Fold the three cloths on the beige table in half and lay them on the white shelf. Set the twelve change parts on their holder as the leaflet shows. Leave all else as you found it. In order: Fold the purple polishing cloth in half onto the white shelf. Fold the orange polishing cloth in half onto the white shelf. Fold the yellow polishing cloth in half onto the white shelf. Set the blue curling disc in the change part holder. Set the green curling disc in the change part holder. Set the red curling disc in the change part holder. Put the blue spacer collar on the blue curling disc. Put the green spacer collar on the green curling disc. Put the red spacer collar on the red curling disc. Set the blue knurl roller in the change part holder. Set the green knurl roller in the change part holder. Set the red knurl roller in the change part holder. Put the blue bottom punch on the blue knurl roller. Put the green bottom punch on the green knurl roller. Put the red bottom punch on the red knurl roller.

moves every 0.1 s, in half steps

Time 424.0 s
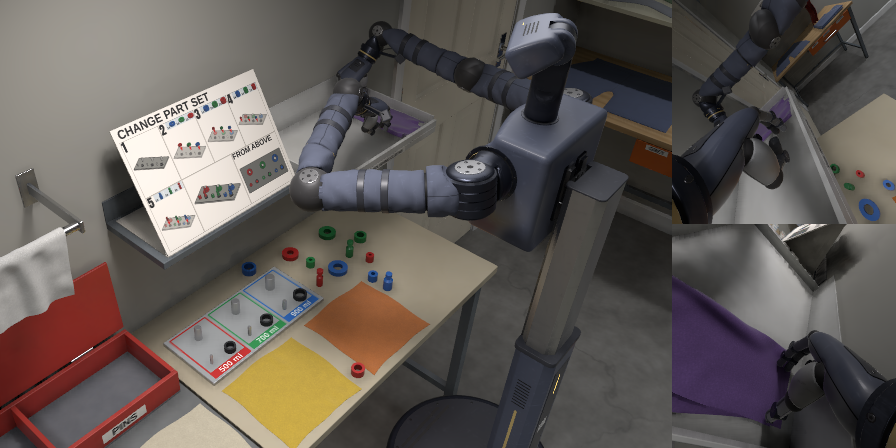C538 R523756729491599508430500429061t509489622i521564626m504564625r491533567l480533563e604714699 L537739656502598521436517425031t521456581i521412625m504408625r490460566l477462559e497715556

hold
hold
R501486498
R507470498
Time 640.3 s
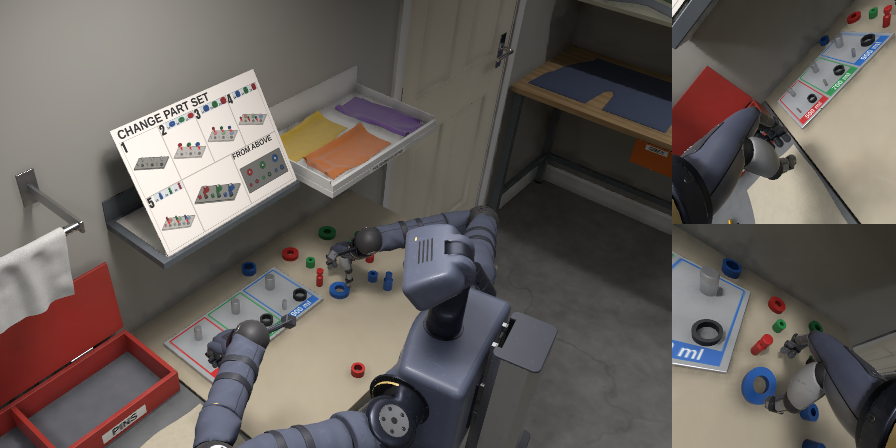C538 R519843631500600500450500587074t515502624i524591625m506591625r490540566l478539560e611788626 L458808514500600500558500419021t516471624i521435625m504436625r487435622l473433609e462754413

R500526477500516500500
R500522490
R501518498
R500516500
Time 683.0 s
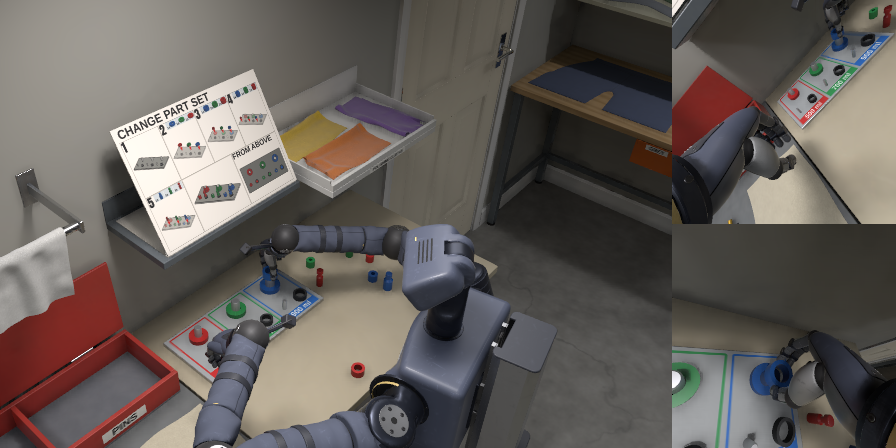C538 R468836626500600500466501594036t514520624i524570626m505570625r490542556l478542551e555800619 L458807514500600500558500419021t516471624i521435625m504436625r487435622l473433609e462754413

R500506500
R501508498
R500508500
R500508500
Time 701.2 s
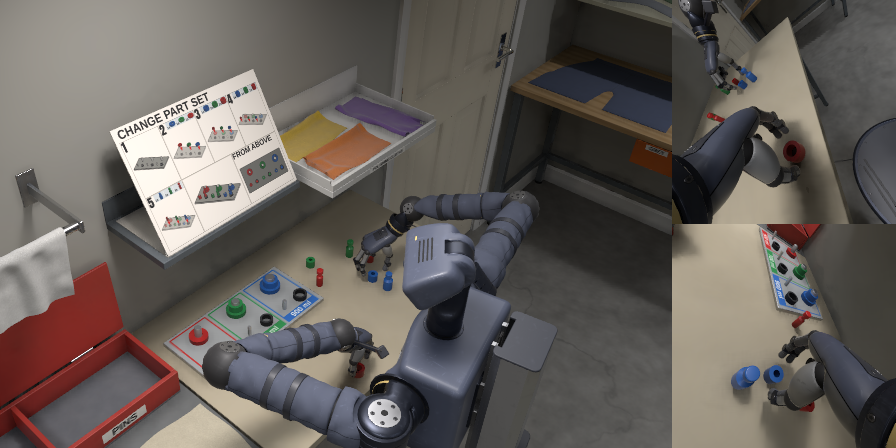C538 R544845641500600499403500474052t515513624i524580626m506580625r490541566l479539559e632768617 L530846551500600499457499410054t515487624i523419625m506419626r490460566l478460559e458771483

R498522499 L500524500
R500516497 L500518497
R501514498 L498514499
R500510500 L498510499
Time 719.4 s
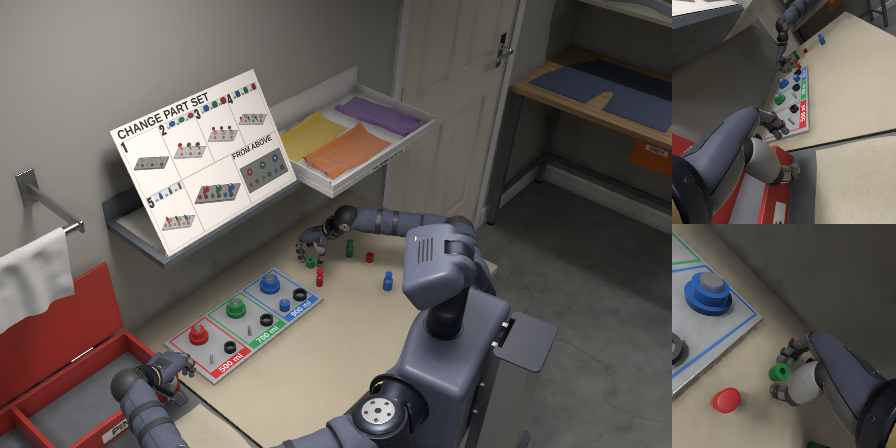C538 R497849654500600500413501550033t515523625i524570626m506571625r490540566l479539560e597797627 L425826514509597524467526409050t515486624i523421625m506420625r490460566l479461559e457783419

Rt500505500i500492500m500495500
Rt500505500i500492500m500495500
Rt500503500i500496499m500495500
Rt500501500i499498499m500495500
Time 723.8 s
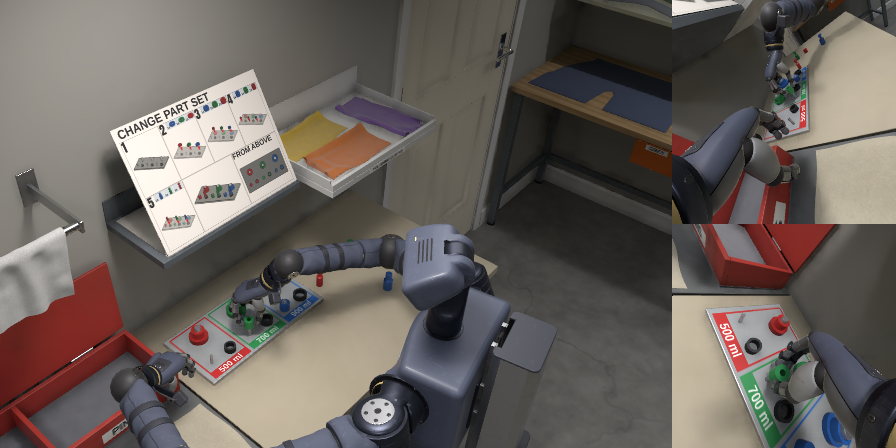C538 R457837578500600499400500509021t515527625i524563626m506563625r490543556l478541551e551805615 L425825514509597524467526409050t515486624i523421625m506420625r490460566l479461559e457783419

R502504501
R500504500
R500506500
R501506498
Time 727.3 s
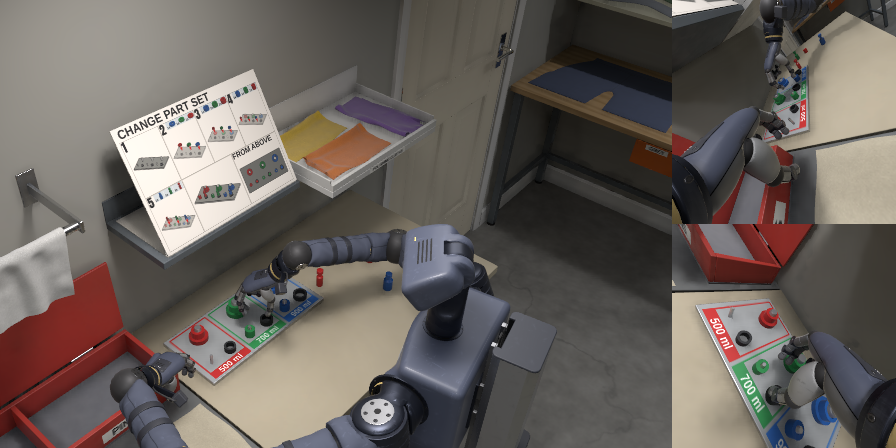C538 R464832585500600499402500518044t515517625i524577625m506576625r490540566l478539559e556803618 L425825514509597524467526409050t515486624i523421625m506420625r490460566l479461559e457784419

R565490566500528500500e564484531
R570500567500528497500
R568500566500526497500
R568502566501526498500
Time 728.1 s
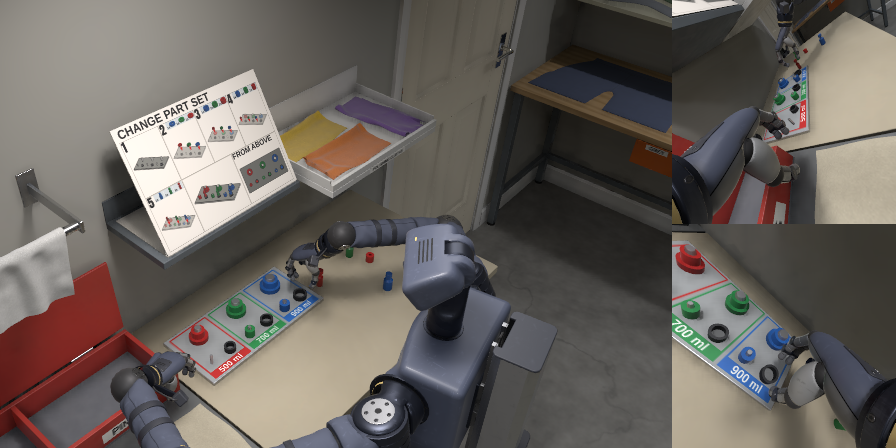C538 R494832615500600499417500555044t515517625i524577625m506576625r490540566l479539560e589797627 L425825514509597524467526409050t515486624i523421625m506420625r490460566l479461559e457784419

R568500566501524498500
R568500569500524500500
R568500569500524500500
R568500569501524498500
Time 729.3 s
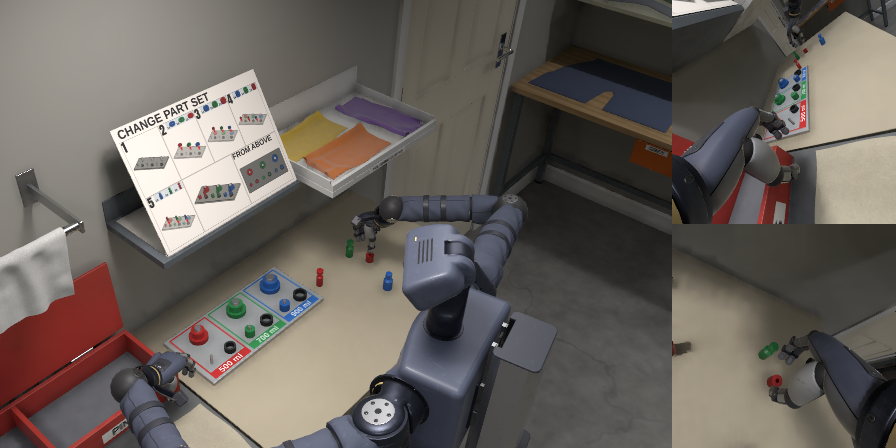C538 R539835659500600499459500591044t515517625i524577625m506576625r490540566l479539560e627773621 L425825514509597524467526409050t515486624i523421625m506420625r490460566l479461559e457784419

R535566534500514500500
R517558518
R505538504
R501524498503500500500
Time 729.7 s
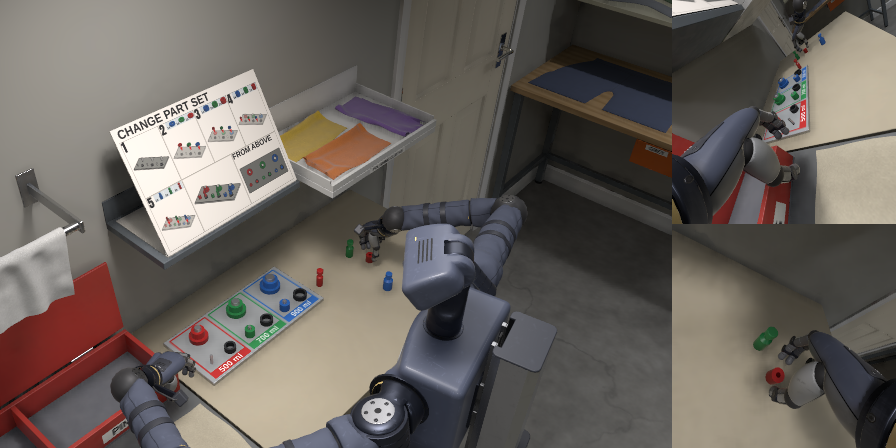C538 R542846662500600499463501593044t515517625i524577625m506576625r490540566l479539560e627774621 L425825514509597524467526409050t515486624i523421625m506420625r490460566l479461559e457784419

R500516500
R500512500
R500510500
hold
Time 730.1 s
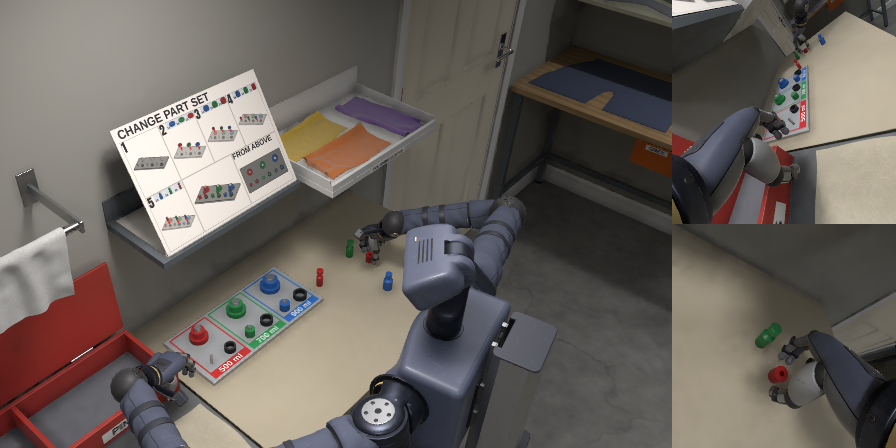C538 R542849662500600500463500593044t515517625i524577625m506576625r490540566l479539560e626775621 L425825514509597524467526409050t515486624i523421625m506420625r490460566l479461559e457784419

R498502499
hold
hold
Rt500505500i500496500m500496500
Rt500506500i500495500m500495500
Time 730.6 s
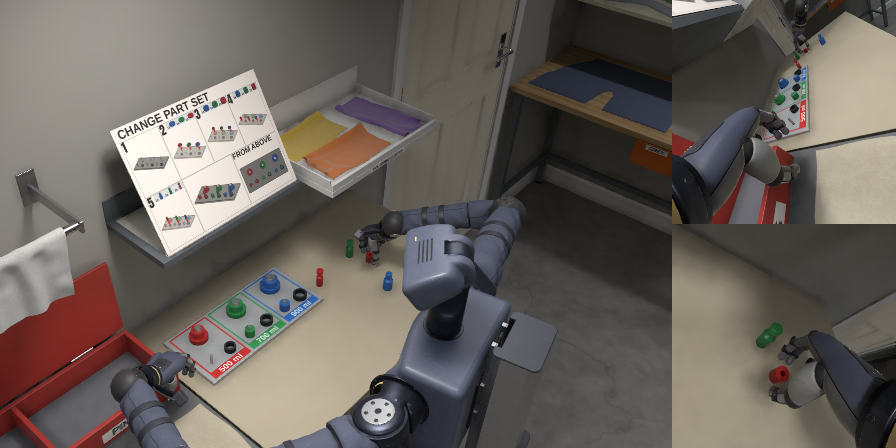C538 R542849662500600500463500593043t515518625i524576625m506575625r490540566l479539560e626775621 L425825514509597524467526409050t515486624i523421625m506420625r490460566l479461559e457784419

Ri500495500m500495500
Rt500505500i500495500m500495500
Rt500505500i500495500m500495500
Rt500505500i500495500m500495500
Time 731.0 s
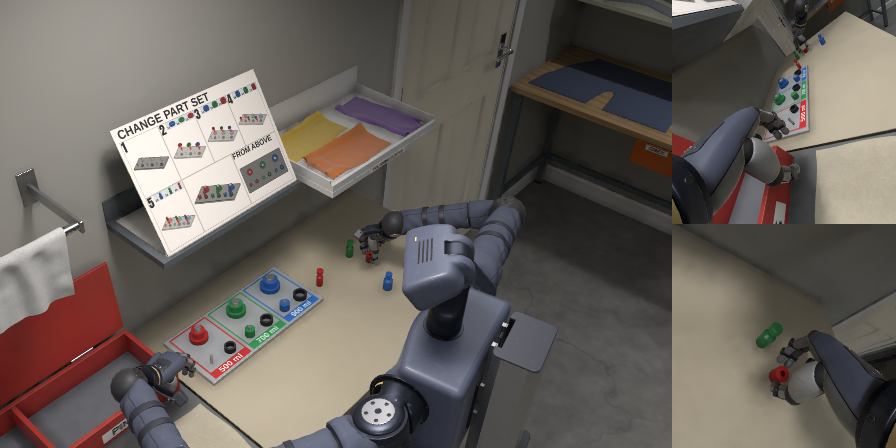C538 R542849662500600500463500593029t515525625i524569625m506568625r490540566l479539560e626775621 L425825514509597524467526409050t515486624i523421625m506420625r490460566l479461559e457784419

Rt500506500i500495500m500495500
Rt500506500i500495500m500495500
Rt500501500i500495500m500495500
Rt500503499i500499500m500499499
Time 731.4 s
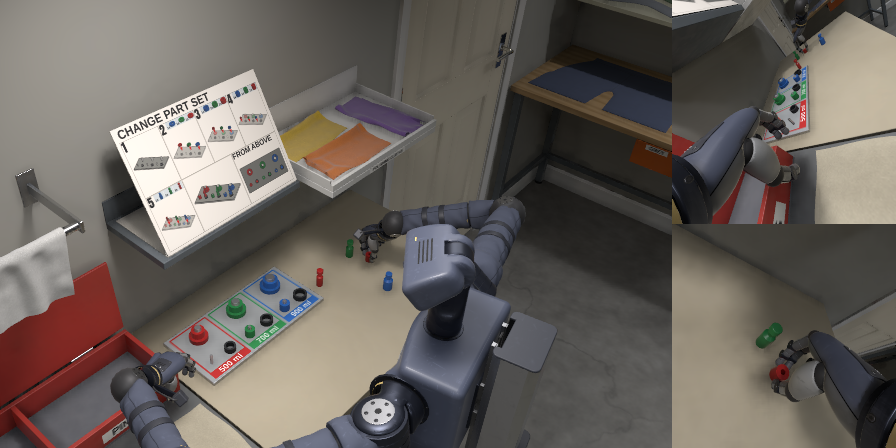C538 R542849662500600500463500593021t515528625i524564626m506564626r490540566l479539560e626775621 L425825514509597524467526409050t515486624i523421625m506420625r490460566l479461559e457784419

Rt500509497i499498499m500497498r500500499l500500499
Rt501515496i499496499m500495498r500500497l500500497
Rt501517495i499493498m500492497l501500497
Rt502515496r500500497
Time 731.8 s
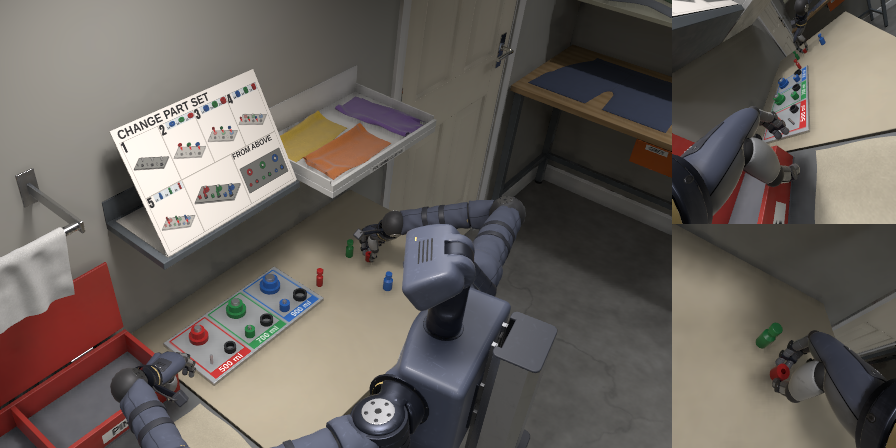C538 R542849662500600500463500593019t515531624i524564626m506564626r490540564l479539557e626775621 L425825514509597524467526409050t515486624i523421625m506420625r490460566l479461559e457784419

Rr500500497l501501497
hold
Rr500500497l500500498
R500498500r500500497l500500498
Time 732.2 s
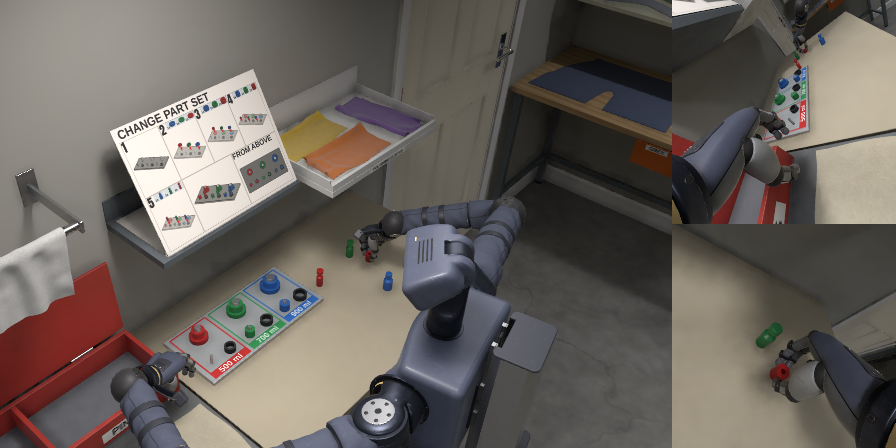C538 R542849662500600500463500593018t515531624i524564625m506564625r490540560l479540554e626775621 L425825514509597524467526409050t515486624i523421625m506420625r490460566l479461559e457784419

R500488500
R500474500
R501452498i498493498r500501498l500501498
R498434496
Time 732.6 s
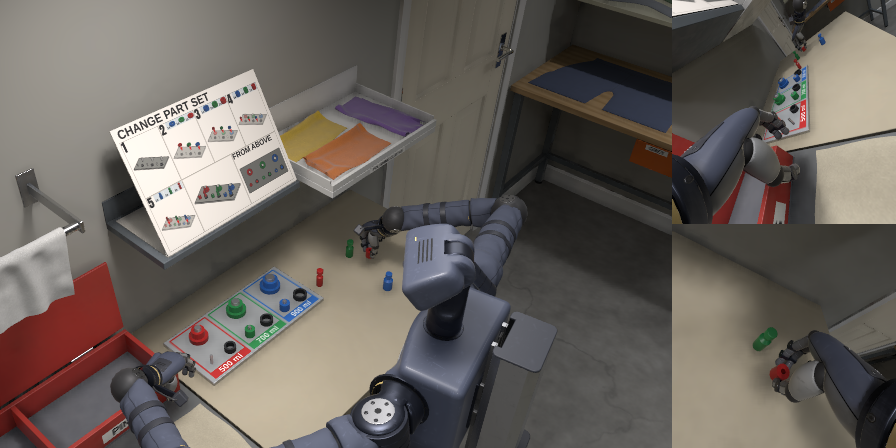C538 R542845662500600500463500593018t515531624i524564625m506564625r490540558l479540553e627773620 L425825514509597524467526409050t515486624i523421625m506420625r490460566l479461559e457784419

R483432480500494500500
R463442460498486499500r499501499l500501499
R449468442498480499500
R444490431500478500500
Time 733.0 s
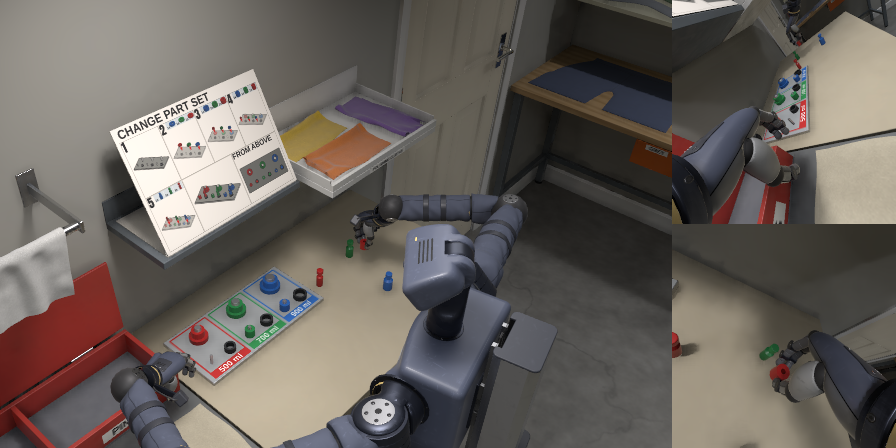C538 R535831654500600500455500589019t515531624i524564625m506564625r490542556l478541551e626774621 L425825514509597524467526409050t515486624i523421625m506420625r490460566l479461559e457784419

R444500425500478500500r500502499
R444500425500478500500
R444500425500478500500e458534516
R444500425499480502500e454530515
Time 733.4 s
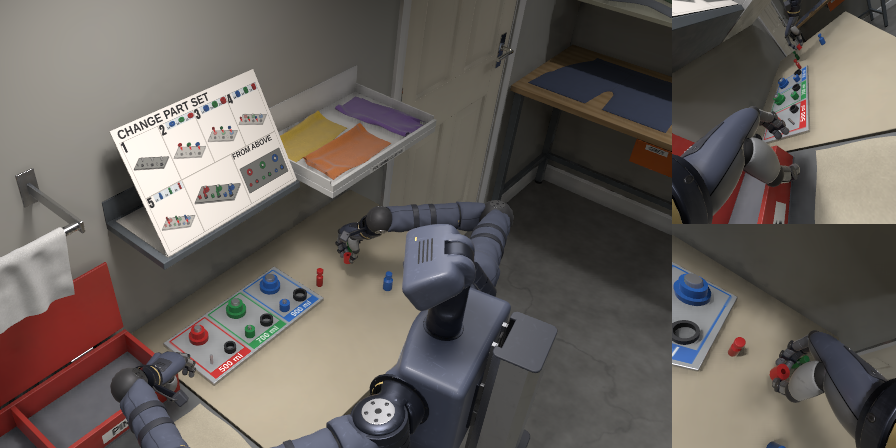C538 R522832638500600500440500580019t515531624i524564625m506564625r490543556l478541551e618781624 L425825514509597524467526409050t515486624i523421625m506420625r490460566l479461559e457783419

R441498426499480502500
R440500427500478500500
R437500430500478500500
R434500431498480499500
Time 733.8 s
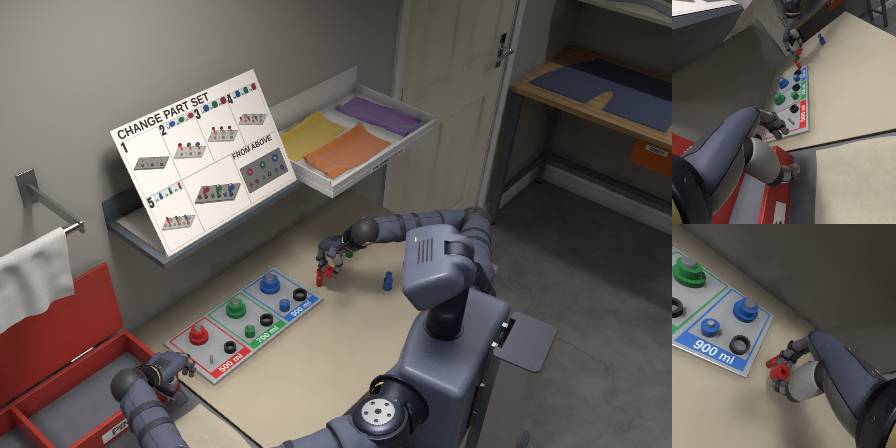C538 R509831622500600500428500570018t515531624i524564625m506564625r490543556l478541551e605790627 L425825514509597524467526409050t515486624i523421625m506420625r490460566l479461559e457784419

R433500432500482500500
R435500434499482502500
R435500434499480502500
R434500435500480500500e417522490
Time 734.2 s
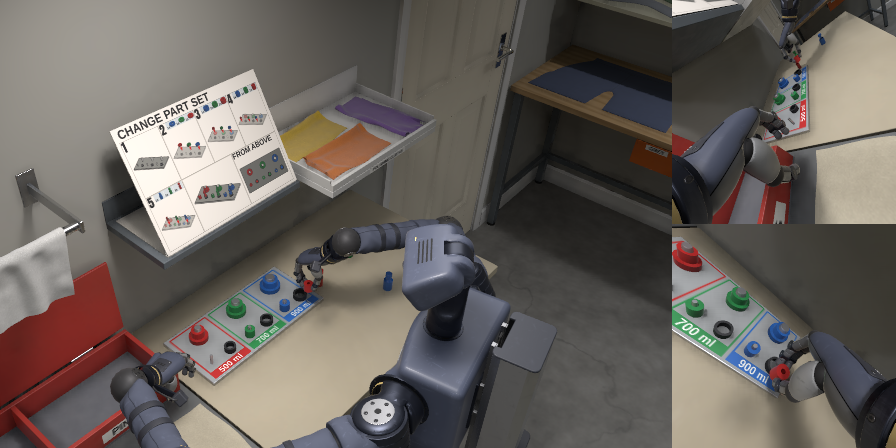C538 R494831607500600500419500558018t515531624i524564625m506564625r490543556l478541551e587798627 L425825514509597524467526409050t515486624i523421625m506420625r490460566l479461559e457784419

R431500436500480500500e415516486
R430498437500480500500e418516483
R431498436500480500500e421518478
R431500436500480503500e422512474
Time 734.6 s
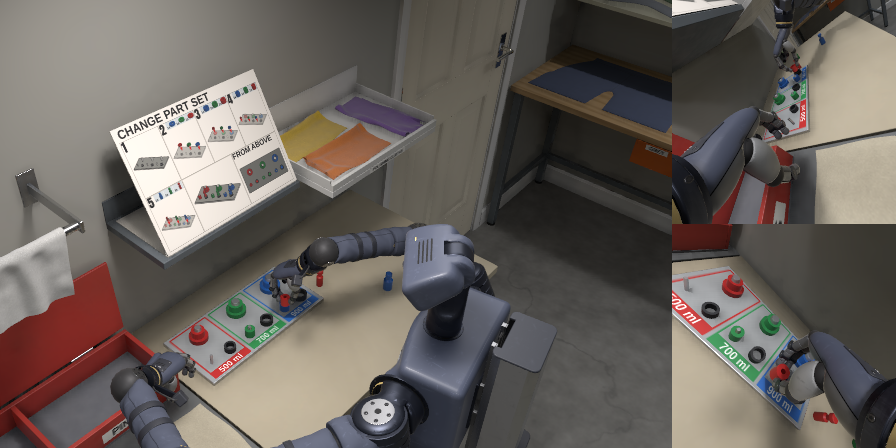C538 R479831592501600500411501545018t515531624i524564625m506564625r490543556l478541551e568802623 L425826514509597524467526409050t515486624i523421625m506420625r490460566l479461559e457784419

R430500437500482503500
R431500438500482500500
R431498438500480500500
R431500436499480502500
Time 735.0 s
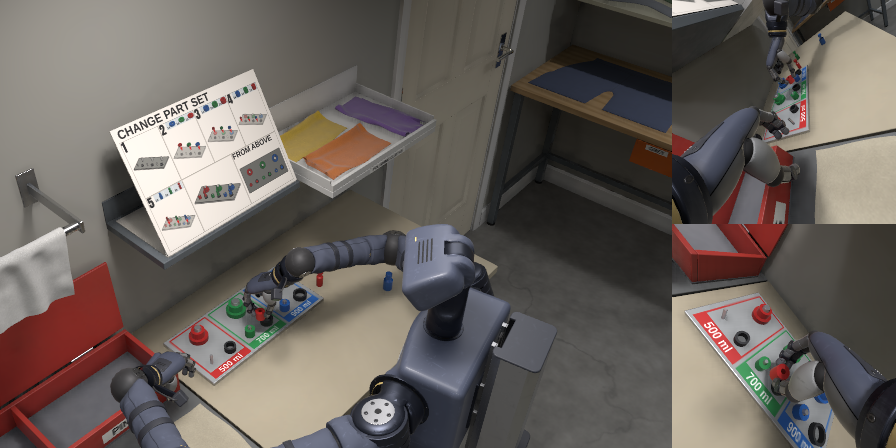C538 R463831579501600500405501532018t515531624i524564625m506564625r490543556l478541551e551803616 L425825514509597524467526409050t515486624i523421625m506420625r490460566l479461559e457784419

R431500436499480502500
R432498437500480503500
R434498435500480503500e438488456
R434502435500480500500
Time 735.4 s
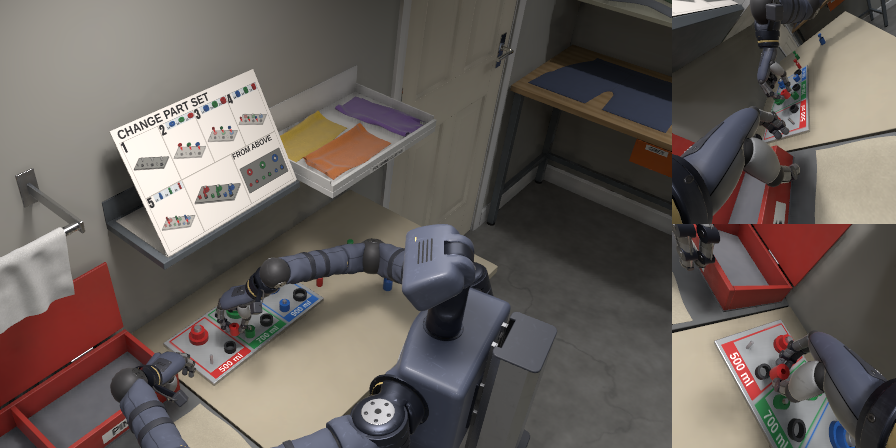C538 R448832564500600500401500517018t515531624i524564625m506564625r490543556l478541551e537803606 L425825514509597524467526409050t515486624i523421625m506420625r490460566l479461559e457784419

R435508436500480500500
R443516440499482502500
R465520464500490503500
R488522489500496503500
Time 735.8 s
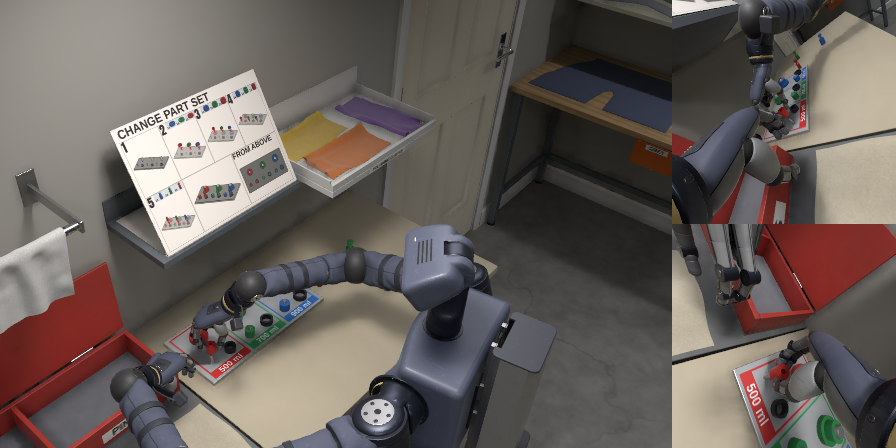C538 R436835552501600500400501504018t515531624i524564625m506564625r490543556l478541551e527802595 L425826514509597524467526409050t515486624i523421625m506420625r490460566l479461559e457784419

R502516501
R503510502
hold
hold
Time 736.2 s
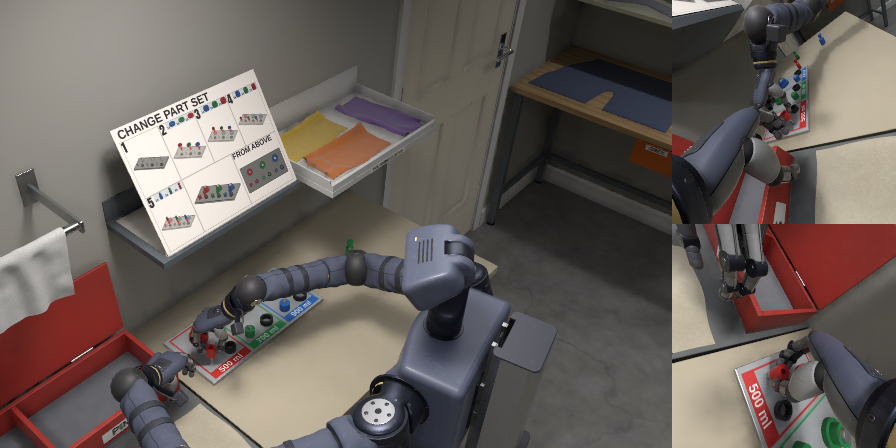C538 R436837552500600500400500504018t515531624i524564625m506564625r490543556l478541551e527804595 L425825514509597524467526409050t515486624i523421625m506420625r490460566l479461559e457784419

hold
hold
hold
hold
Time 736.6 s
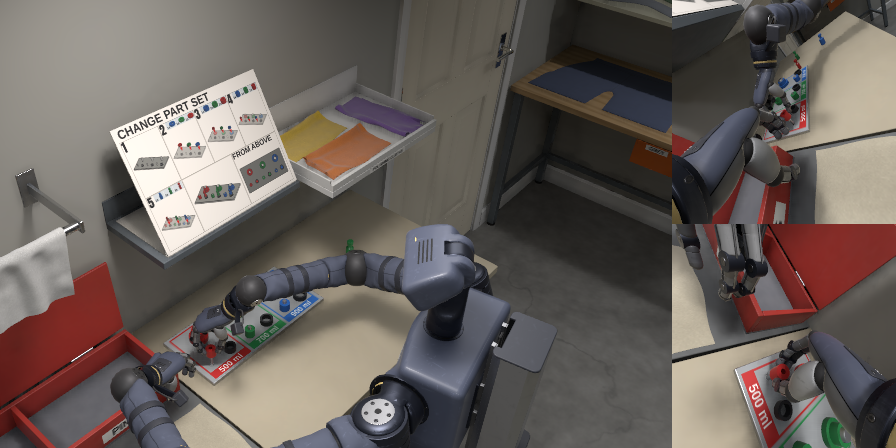C538 R436837552500600500400500504018t515531624i524564625m506564625r490543556l478541551e527804595 L425825514509597524467526409050t515486624i523421625m506420625r490460566l479461559e457784419

R500500503499500502500
R499500504498500503500
R500502503
R502504501
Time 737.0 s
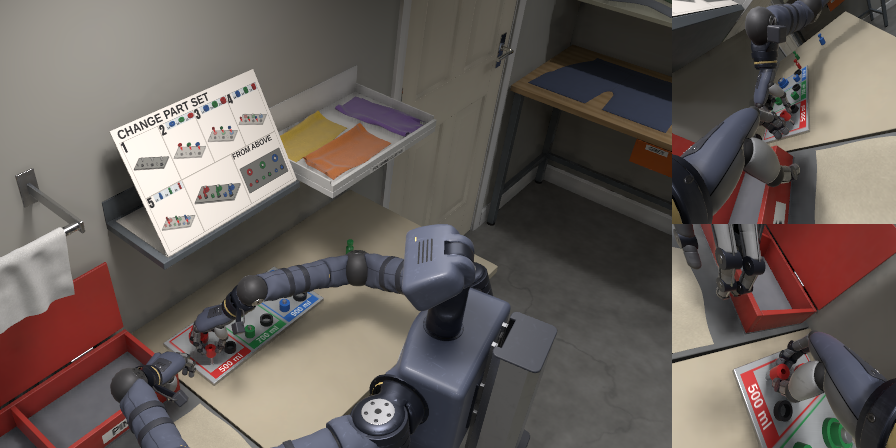C538 R436838553498600499400498504018t515531624i524564625m506564625r490543556l478541551e528804596 L425825514509597524467526409050t515486624i523421625m506420625r490460566l479461559e457784419

R500506500
R500506500
R500506500
R500508500
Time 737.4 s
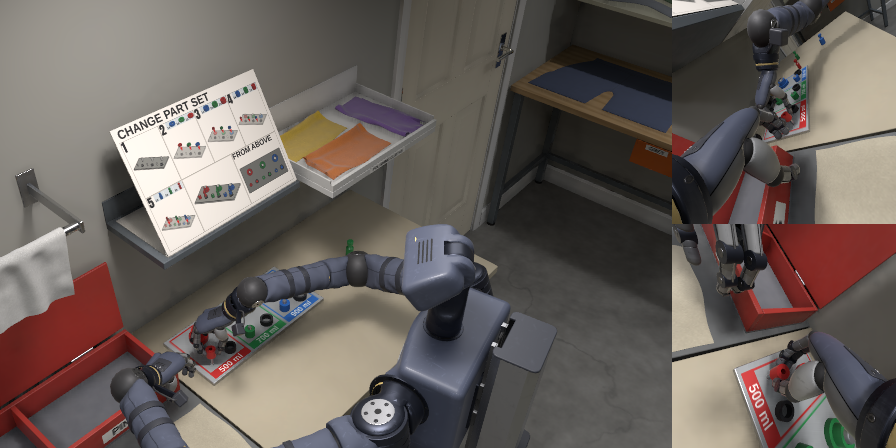C538 R436839553498600499400498504018t515531624i524564625m506564625r490543556l478541551e528805596 L425825514509597524467526409050t515486624i523421625m506420625r490460566l479461559e457784419

R500512500
R500514500
R500516500
R500516500
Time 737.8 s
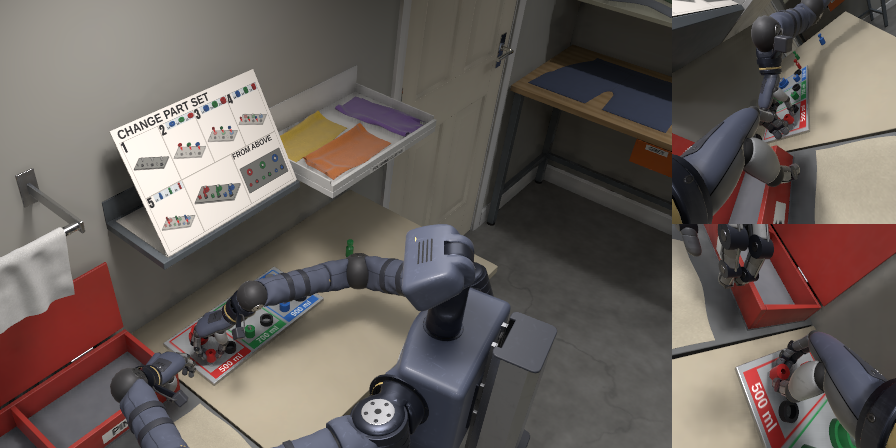C538 R436842553498600499400498504018t515531624i524564625m506564625r490543556l478541551e529806595 L425825514509597524467526409050t515486624i523421625m506420625r490460566l479461559e457784419

R502516501
R502516501
R500514500
R500510500
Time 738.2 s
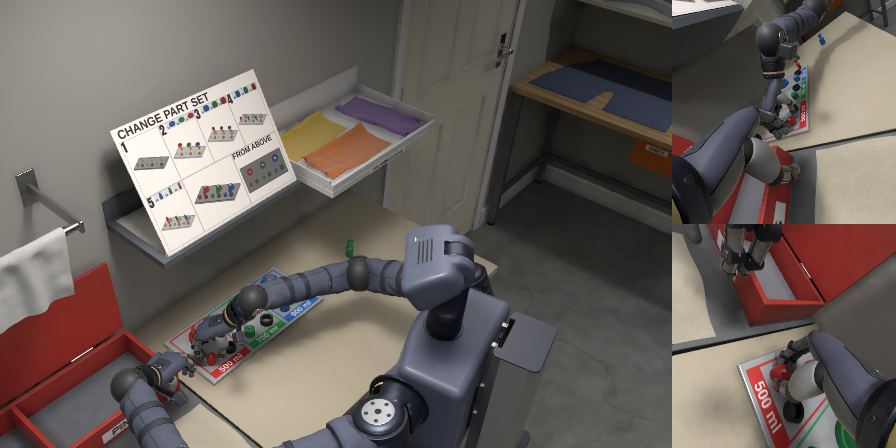C538 R436846553498600499400498504018t515531624i524564625m506564625r490543556l478541551e529808595 L425825514509597524467526409050t515486624i523421625m506420625r490460566l479461559e457784419

R500506500
R500504500
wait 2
R500500500t501507499i500496499m500496499
R502498501t500501500i500500501m500499500
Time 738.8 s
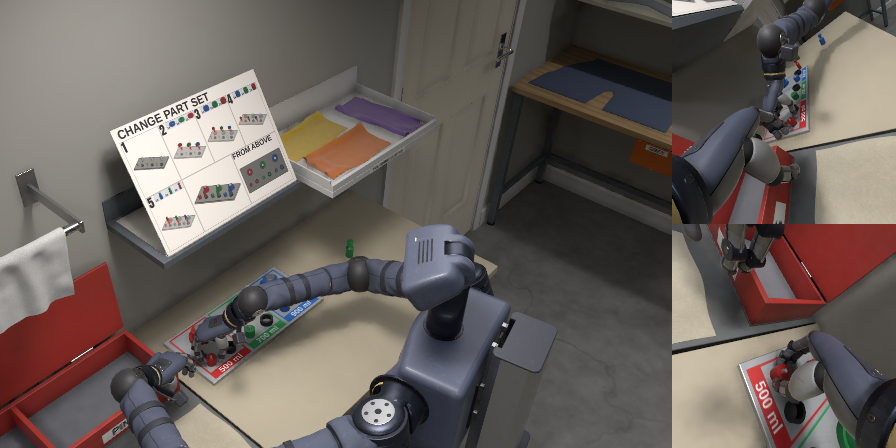C538 R436846553498600499400498504019t515530625i524564625m506564625r490543556l478541551e530809595 L425825514509597524467526409050t515486624i523421625m506420625r490460566l479461559e457784419

Rt500499500i500502500m500502500
Rt500498500i499503500m500503500
R500500500t500497499i500504499m500504499
Rt500492500i500507500m500507500r500499502l500499501
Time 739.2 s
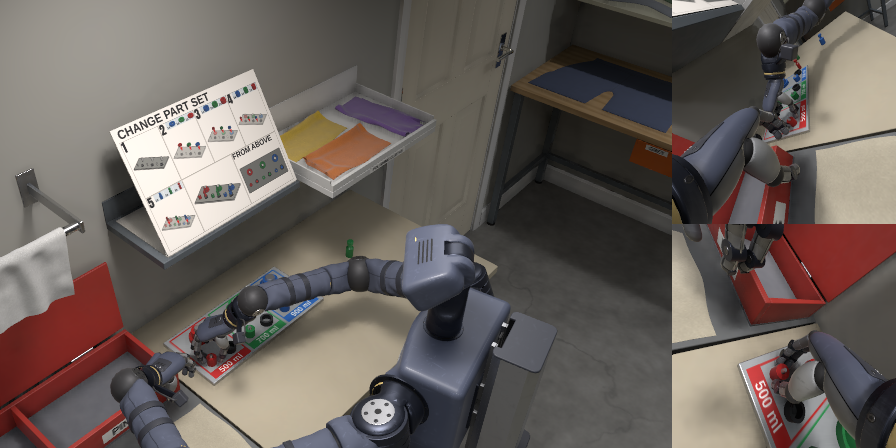C538 R436846553498600499400498504025t515528625i523567626m506567625r490543556l478541551e530809595 L425825514509597524467526409050t515486624i523421625m506420625r490460566l479461559e457784419

Rt500489500i500509500m500509500r500496504l500498505
Ri500507500r500499505l500499504
Rr500499503l500499503
Rt500499500r500501504l501499504
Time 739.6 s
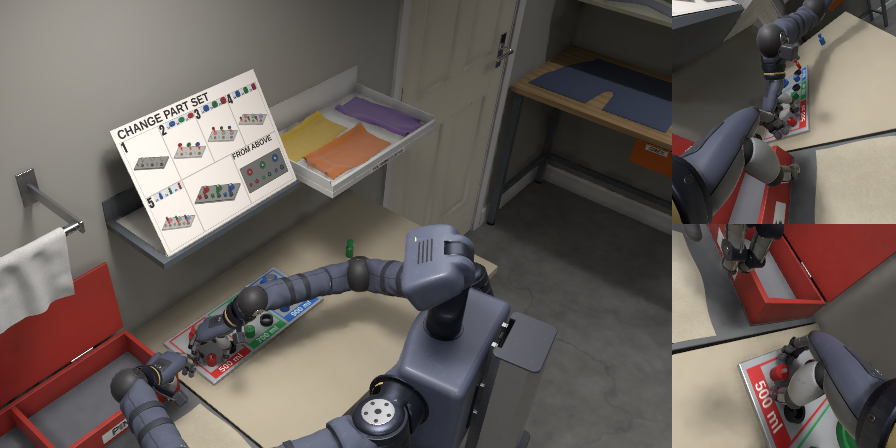C538 R436846553498600499400498504044t515517625i524576626m506576625r490541560l478540555e530809595 L425825514509597524467526409050t515486624i523421625m506420625r490460566l479461559e457784419

R500496500t500498500i500502500m500502500l501499504
R500488500t500497500i500503500m500503500r500501503l501500504
R501476498r500500502l500500502e496484505
R501464498e495478506
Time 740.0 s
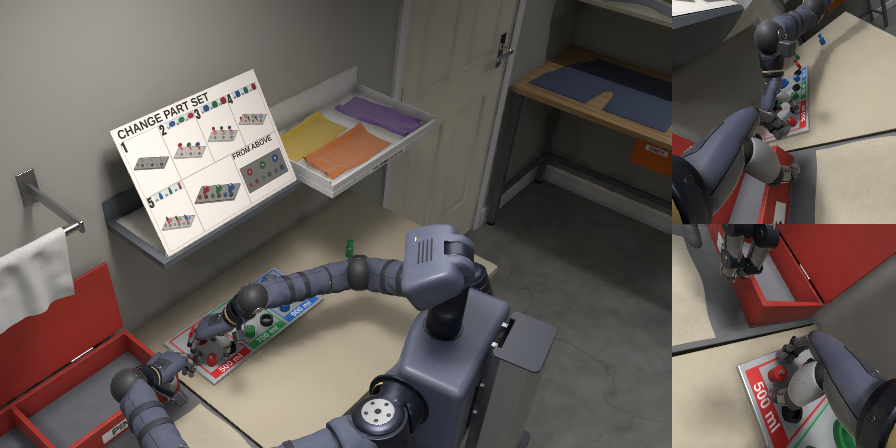C538 R436843553498600499400498504049t515515625i524579626m507579626r490542564l479539559e529807595 L425825514509597524467526409050t515486624i523421625m506420625r490460566l479461559e457784419

R505458504r500499501e497478510
R526454519r500499501
R552454534
R570468547500498500500
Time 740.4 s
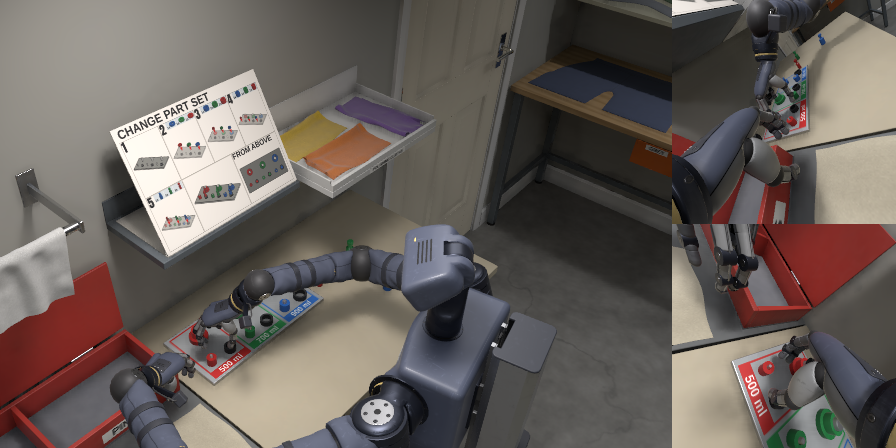C538 R442834557498600499400498504050t515514625i524579626m507579625r490540566l478539560e532803601 L425826514509597524467526409050t515486624i523421625m506420625r490460566l479461559e457784419

R577488550
R579498552500496497500
R577498550
R576498552
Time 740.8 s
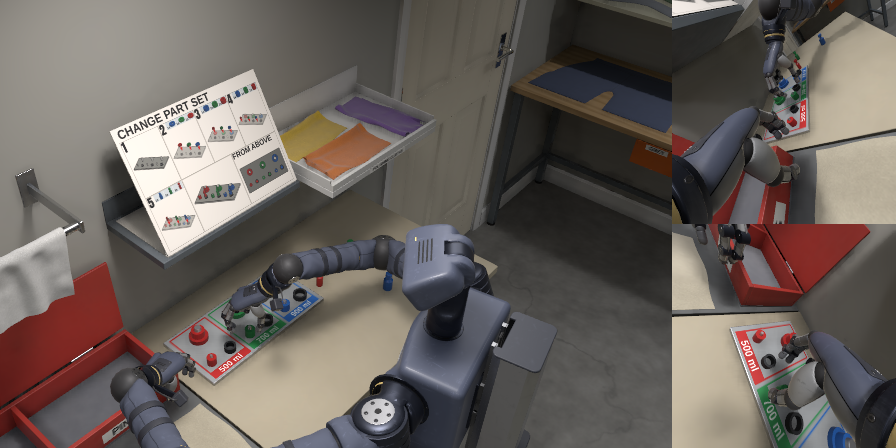C538 R459832568498600499400498502050t515514625i524579626m507579626r490540566l478539560e548804613 L425825514509597524467526409050t515486624i523421625m506420625r490460566l479461559e457784419

R579498552498498499500e584492545
R579498552500496500500e586486542
R577500550501496498500e590486537
R577500550e590484530
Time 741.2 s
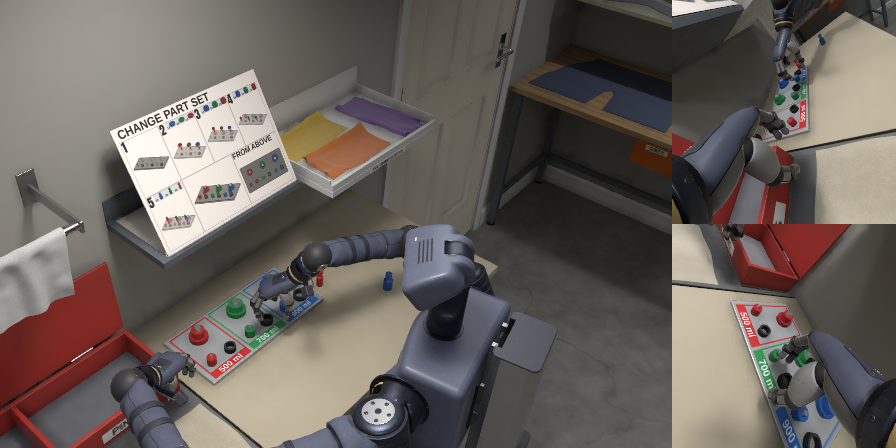C538 R476831579498600499400498500050t515514625i524579626m507579625r490540566l478539560e567802623 L425825514509597524467526409050t515486624i523421625m506420625r490460566l479461559e457784419

R576498552500498497500e595478527
R577498550
R577498550500498500500
R576500552500498500500
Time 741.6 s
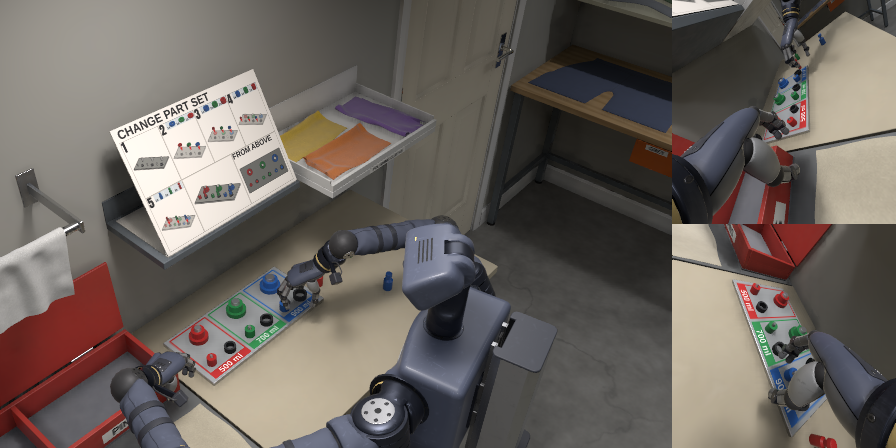C538 R493831590498600499400498498050t515514625i524579626m507579625r490540566l478539560e589796627 L425825514509597524467526409050t515486624i523421625m506420625r490460566l479461559e457783419

R578500553500498497500
R577498550500498497500
R577498550500496500500
R576500552
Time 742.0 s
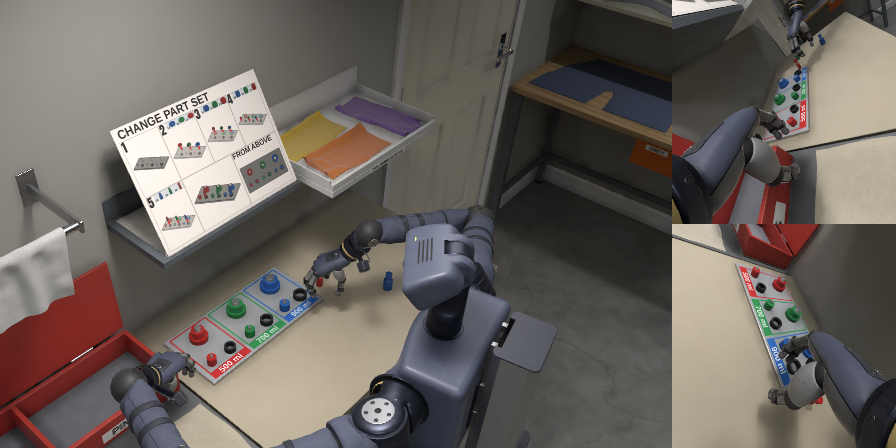C538 R510831602499600500400499496050t515514625i524579626m507579626r490540566l478539560e612785626 L425825514509597524467526409050t515486624i523421625m506420625r490460566l479461559e457783419

R577500550
R577500550500498497500
R577500550
R576500552500498500500
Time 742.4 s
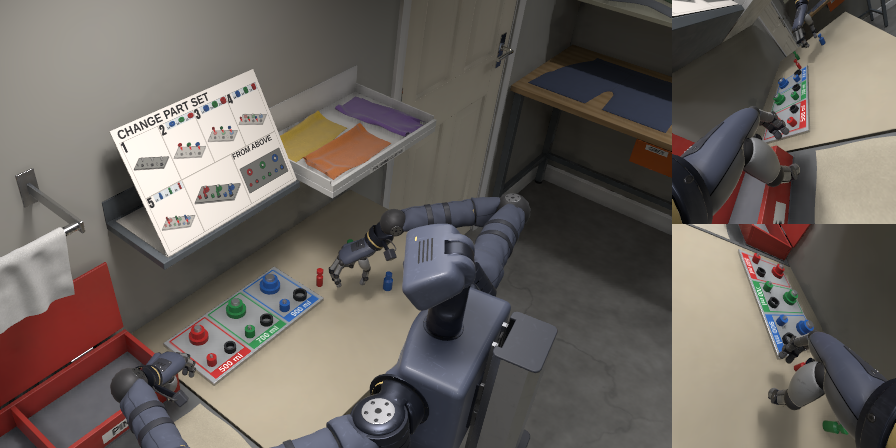C538 R527831613500600500400500495050t515514625i524579626m507579626r490540566l478539560e630770619 L425825514509597524467526409050t515486624i523421625m506420625r490460566l479461559e457783419

R576500552500498500500e555446456
R579500552e548458456
R577502550501496498500
R574512551
